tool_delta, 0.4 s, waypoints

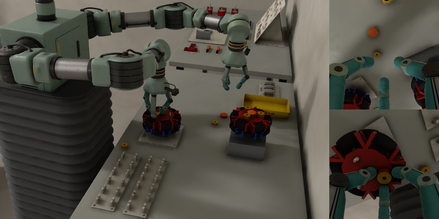R -15 711 1223, 0 100 0, -95 0 -30, 30, tips 0 -23 146, 20 11 147, -20 12 146. L 280 652 1347, 0 100 0, 98 0 -21, 38, tips 0 27 147, 23 -14 147, -24 -14 147. Base. Camera 1651, 1 50 87, 100 -2 0

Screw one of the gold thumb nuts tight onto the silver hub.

R500500500500499363499t500500500i500500500m500499500 L500500500500500500500t500500499i500500500m500500500 B500500500
